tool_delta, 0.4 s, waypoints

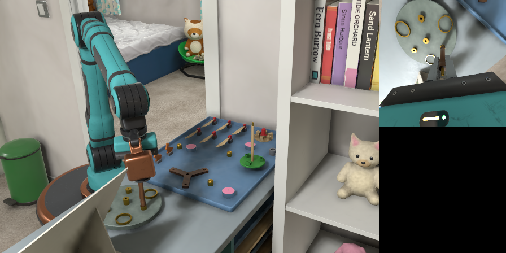R -170 589 967, 0 100 0, 99 0 16, 14. Camera 1494, -2 42 91, 100 6 0

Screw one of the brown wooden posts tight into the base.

R501500500500500621486
